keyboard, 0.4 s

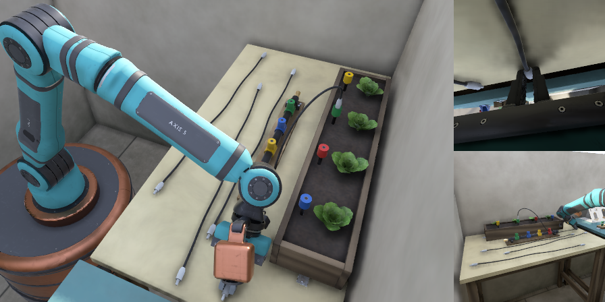R 5 745 304, -28 72 -63, 92 0 -40, 12. Camera 762, 0 74 68, 100 0 0

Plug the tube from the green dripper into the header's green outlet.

> a3 r19 w27 i3 e1 l3 x12
